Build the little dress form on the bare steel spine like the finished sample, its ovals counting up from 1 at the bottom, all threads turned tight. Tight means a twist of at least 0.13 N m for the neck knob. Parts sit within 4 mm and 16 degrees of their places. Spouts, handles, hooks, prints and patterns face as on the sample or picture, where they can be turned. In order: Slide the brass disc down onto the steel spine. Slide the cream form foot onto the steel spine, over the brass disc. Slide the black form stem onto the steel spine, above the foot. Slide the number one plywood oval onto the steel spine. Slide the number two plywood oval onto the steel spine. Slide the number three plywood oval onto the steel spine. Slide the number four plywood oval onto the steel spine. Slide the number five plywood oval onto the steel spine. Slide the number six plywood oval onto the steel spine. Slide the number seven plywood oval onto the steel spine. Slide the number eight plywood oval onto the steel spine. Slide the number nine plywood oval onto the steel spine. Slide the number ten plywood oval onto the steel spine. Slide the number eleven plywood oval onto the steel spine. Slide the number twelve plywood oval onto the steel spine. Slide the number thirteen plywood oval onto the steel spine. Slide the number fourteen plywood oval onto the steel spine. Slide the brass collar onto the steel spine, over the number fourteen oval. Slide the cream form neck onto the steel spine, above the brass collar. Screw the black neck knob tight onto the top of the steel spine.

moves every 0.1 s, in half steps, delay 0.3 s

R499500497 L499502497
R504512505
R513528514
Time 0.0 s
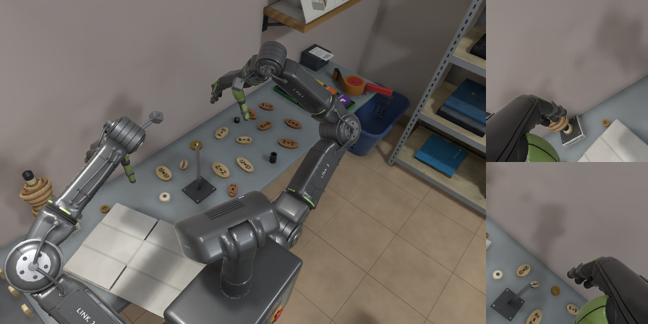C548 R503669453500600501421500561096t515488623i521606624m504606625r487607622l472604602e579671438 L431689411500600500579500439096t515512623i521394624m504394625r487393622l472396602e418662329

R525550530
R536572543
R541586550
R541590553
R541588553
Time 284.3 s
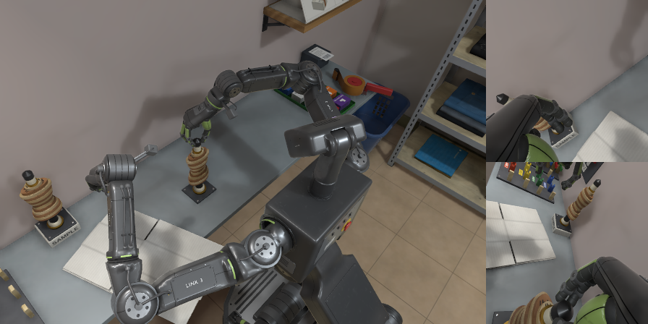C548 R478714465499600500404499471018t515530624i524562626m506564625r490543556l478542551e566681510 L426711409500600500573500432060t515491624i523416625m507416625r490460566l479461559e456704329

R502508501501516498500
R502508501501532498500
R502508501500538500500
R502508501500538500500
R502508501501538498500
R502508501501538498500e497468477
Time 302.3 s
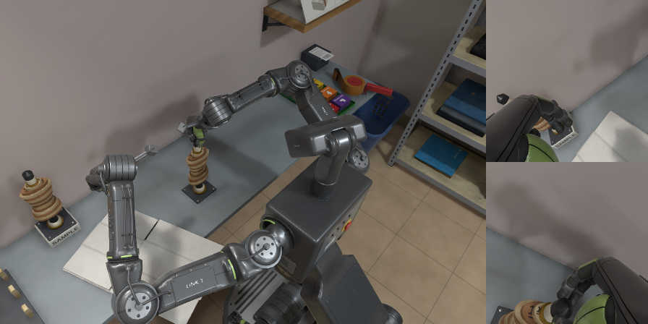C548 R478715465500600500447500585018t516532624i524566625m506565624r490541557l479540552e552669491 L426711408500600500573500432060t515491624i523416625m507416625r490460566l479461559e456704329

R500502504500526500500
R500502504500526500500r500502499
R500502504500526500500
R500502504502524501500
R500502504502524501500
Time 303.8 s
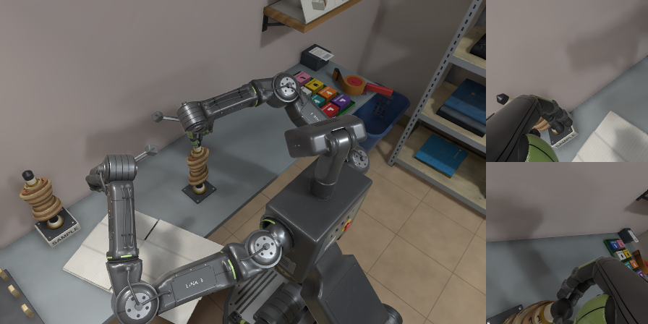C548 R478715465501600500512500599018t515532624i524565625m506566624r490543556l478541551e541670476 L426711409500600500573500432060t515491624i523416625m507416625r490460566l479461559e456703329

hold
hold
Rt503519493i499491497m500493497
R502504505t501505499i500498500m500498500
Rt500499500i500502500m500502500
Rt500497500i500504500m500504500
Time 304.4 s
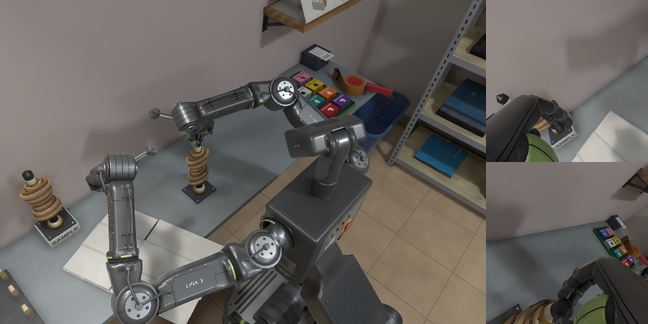C548 R477715465501600501524499597019t516531624i523566625m505566624r490543556l478541551e539670473 L426711409500600500573500432060t515491624i523416625m507416625r490460566l479461559e456704329

R501504503t500492500i500507500m500507500r500499501l500500501
R500502504500498500500t500491500m500507501r500498504l500500503
R494500519500484500500i500502500m501502501l500499503
R485500537499470502500t500497500m501500501r500499507l501498505
R486502542497464501500r500499505l500499503
R491500540500462500500t500503500r500499504l500500503
R504500535502462501500t498507500i501500500r500500502l500500502
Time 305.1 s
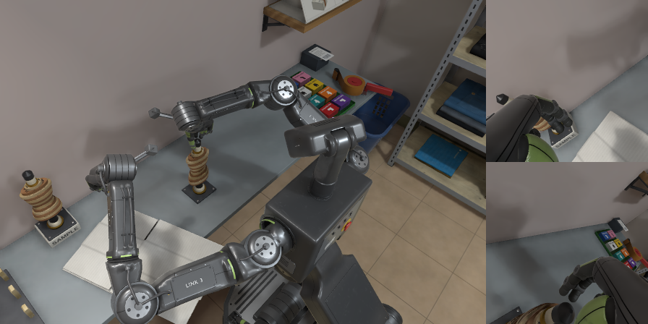C548 R476715467501600501519499598036t515522624i523573625m506573625r490541559l478541553e540670474 L426711409500600500573500432060t515491624i523416625m507416625r490460566l479461559e456704329

R520500529500464500500t497510499r500500502
R532500517500464500500t493514499r500500502
R537502501500462500500t490516499l501500501
R534502487501460498500t484517499
R527502475501460498500t477513499
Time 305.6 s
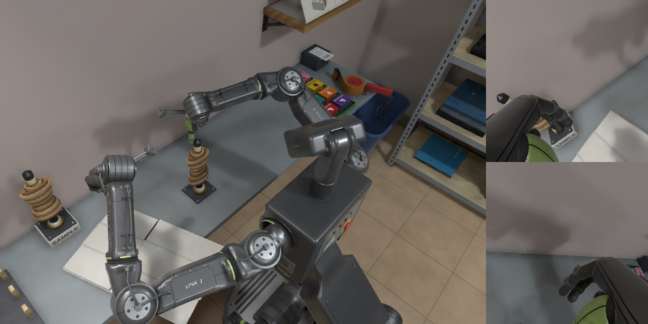C548 R474715475500600500484500599046t526511625i524572625m506572625r490540565l478540558e547669485 L425711408500600500573500432060t515491624i523416625m507416625r490460566l479461559e456704329

R514502469501460498500t472506500l500499501
R505500469501460498500t469497501
R510502474501474498500t469489502
R520500480t475493503i500495500m500494500
R523498488t484489506i500489501m500489500
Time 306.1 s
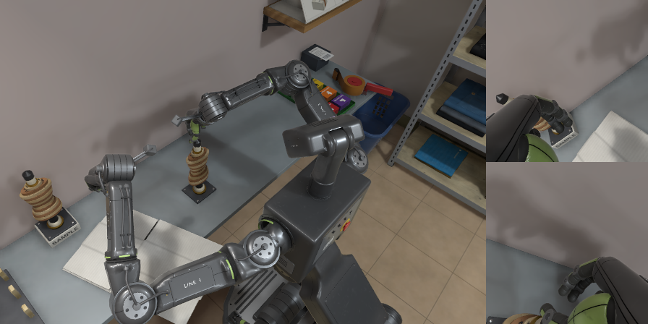C548 R476715470499600500449499586017t533540620i524572625m506572625r490540566l479539559e553669492 L425711409500600499573500432060t515491624i523416625m507416625r490460566l479461559e456703329

R524498495t487487506i500490500m500493500
R519500502501498498500t488487506i500495500m500495500
Rt488494502i499498499m500497499
Rt491510497i499496498m499492497r500500498l501501498
R508508506t494520492i498491497m499489495r500500497
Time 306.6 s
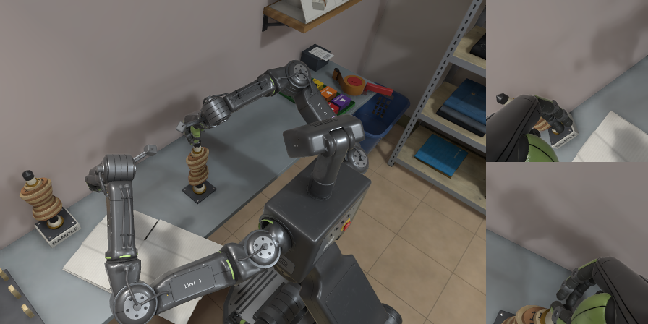C548 R477714465499600501442499582010t526538623i524562626m507565626r490540566l478539560e553669492 L426711408500600500573500432060t515491624i523416625m507416625r490460566l479461559e456703329

Ri499492498m499490496l501501497
Rt495521491i498491497m500489495r500500497
Rt495523490i498489496m500487494r500500497l500500498
R507506508501512498500t494522491m500487495r500500497l500500498
R507506508501522498500r500500497l500500498
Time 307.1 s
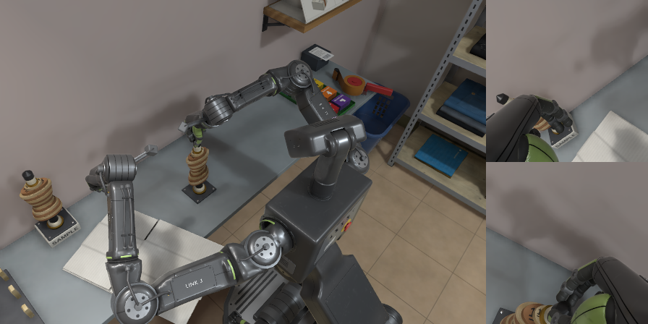C548 R477714465499600501442499581013t525536623i524562625m506565626r490540564l479540557e553669492 L426711409500600500573500432060t515491624i523416625m507416625r490460566l479461559e456703329

R506506505501524498500t493522491r500500497l500501498
R506506505501526498500
R506506505500526500500t492520492i498491497m499490496r500501497l500501498
R506506505500526500500
R506506505501526498500t492518493i499492497m500491496l500501498
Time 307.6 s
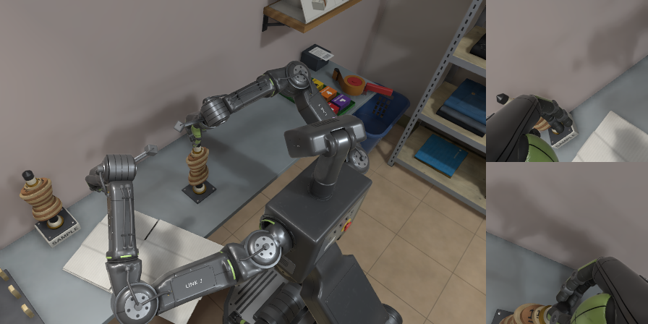C548 R477714466500600501451499587011t526536623i524561625m506564625r490540560l479540554e551668490 L426711409500600500573500432060t515491624i523416625m507416625r490460566l479461559e456704329

R506506505501526498500r500501499
R506506505501526498500i499492498
R506506505501524498500r499502499
R506506505501524498500
R506506505501526498500e489498480
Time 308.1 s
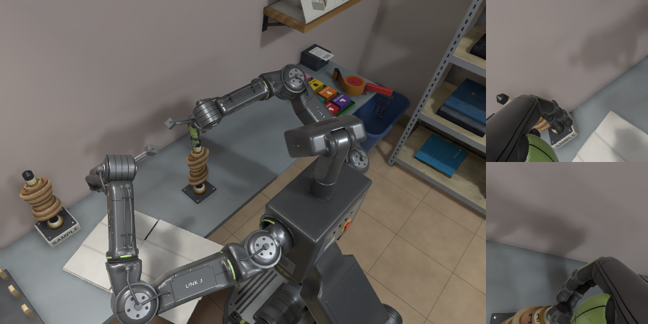C548 R477714466499600501473499596011t526536623i524561624m506563625r490541557l478542551e548668485 L426711409500600500573500432060t515491624i523416625m507416625r490460566l479461559e456704329

R506506505501526498500
R507506503501526498500t491517494i499494498m500493497
R507506503500526500500
R507506503500526500500
R507506503501524498500t491516494
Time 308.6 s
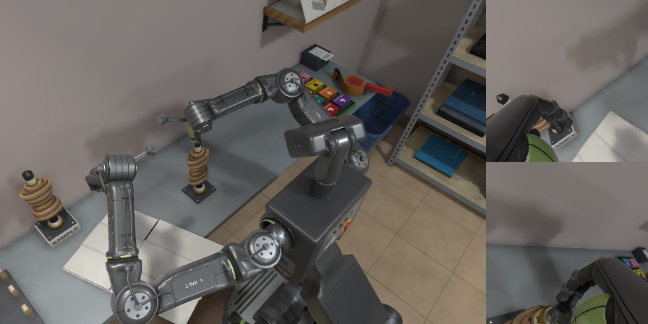C548 R477714466500600501494499600011t526536623i523561625m506563625r490543556l478542551e544668480 L426711409500600500573500432060t515491624i523416625m507416625r490460566l479461559e456703329

R507506503499524497500
R507506503499526497500e487504479
R507506503501524498500t492519493e491498476
R507506503503514499500t493521492i499493498m500492497e494498484
R507506503501506498500t493522491m500491496e498500495
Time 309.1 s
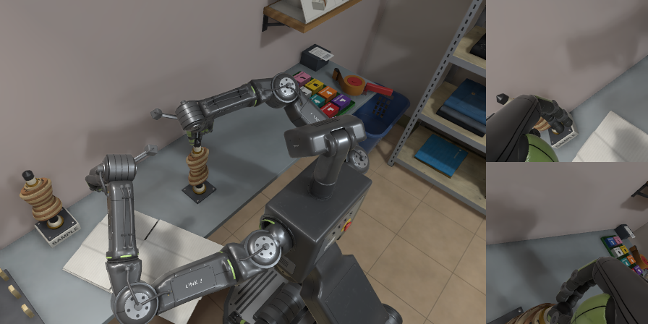C548 R477714466500600500517500599012t525535623i523561625m506564625r490543556l478542551e541670476 L426711409500600500573500432060t515491624i523416625m507416625r490460566l479461559e456703329

Ri499493497
Rm500491497
Rt495516494i499495498m500493498
Rt498505499i500498500m500498500
R507508503t500499500i500501501m500501500
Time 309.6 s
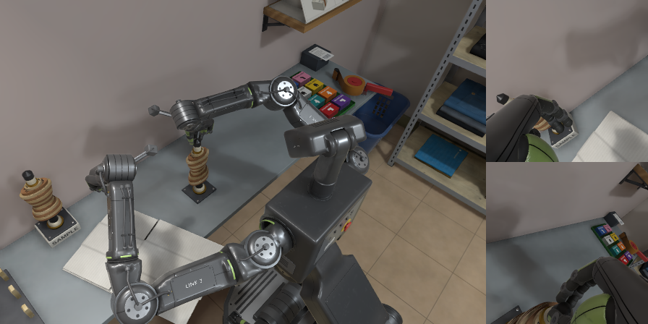C548 R477714466500600500528500596012t525535623i523560625m506563625r490543556l478542551e540669472 L426711409500600500573500432060t515491624i523416625m507416625r490460566l479461559e456704329

Rt499497500i500503500m500504499
Rt499496500i500505500m500506500
R504506500t493489501i500511500m500508500r500500503l501498502
R504504502t489488501r500499504l500499502
R495502515500492500500t487488500r500498507l501498505
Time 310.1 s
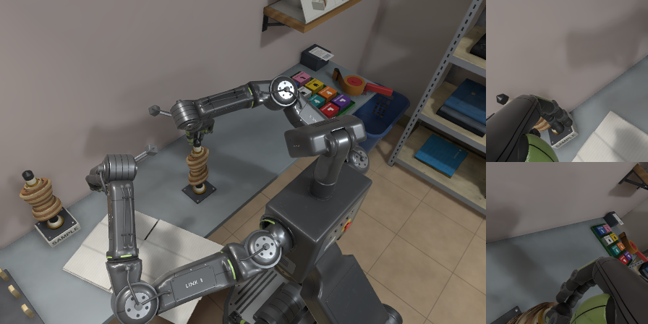C548 R477714467500600500528500596017t527532623i524562625m506565625r490543556l478542551e540669473 L426711409500600500573500432060t515491624i523416625m507416625r490460566l479461559e456704329

R487500534500484500500t491494500r500499504l500499503e504508521
R490500542500482500500t497500500r500501504e507514534
R499500541499482502500t499505500r500500502l500500502e513508539
R517502536500482500500t499510500r500500502
R533500530502482501500t498516499
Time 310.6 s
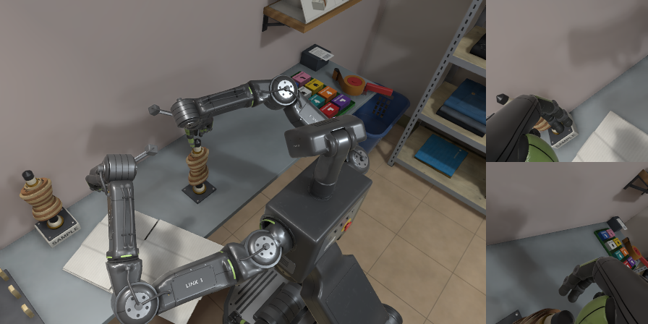C548 R476715470501600500522499598042t515516624i524572625m506572625r490541562l479540556e540670475 L426711409500600500573500432060t515491624i523416625m507416625r490460566l479461559e456704329

R540500514502482501500t494522499r500500501l501500502e541476531
R541502497501482498500t491527498r500499501e538468513
R532502482502480496500t485530498e526468496
R519502471502478496500t479530497r500499501l500500501
R503502473502478496500t474526497
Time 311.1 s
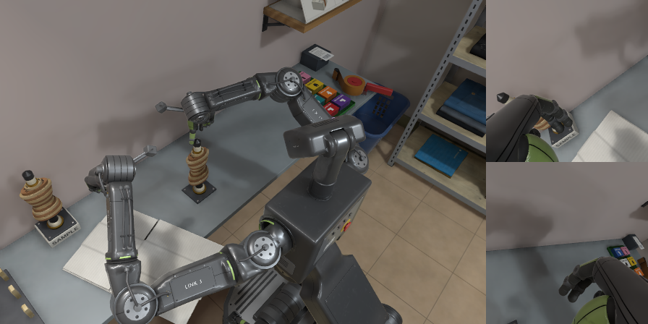C548 R478714475499600500505500600054t530503624i524572625m506572625r490541565l478539558e546669484 L425711408500600500573500432060t515491624i523416625m507416625r490460566l479461559e456703329

R491502481501478498500t473519497e486512496
R481500494501478498500t474512497e483522503
R477500507501478498500t477507497e484528511
R480500524502480501500t475505496
R489500539502482501500t479504496
